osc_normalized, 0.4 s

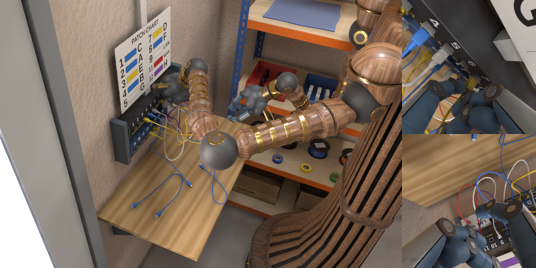R 515 -9 285, 70 2 -71, 68 29 68, 0, tips 0 20 150, 27 0 179, 0 -24 105, -27 0 179. L 786 80 323, 55 -21 -81, 83 6 55, 0, tips 0 -21 148, 11 -9 179, 0 25 104, -10 -8 177. Base. Camera 267 1226 1254, 22 -72 -66, -94 -34 5

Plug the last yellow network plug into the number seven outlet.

[0.000, 0.000, 0.000, 0.000, 0.000, 0.000, 1.00, 0.000, 0.004, -0.015, 0.000, 0.000, 0.000, 0.000, 0.000, 0.000, 0.000, 0.000, 0.000, 0.007, 0.000, 0.002, 0.000, 0.000, 0.000, 1.00, 0.000, 0.001, 0.015, 0.000, 0.000, 0.000, 0.000, 0.000, 0.000, 0.000, 0.000, 0.000, 0.000, 0.000, 0.000]
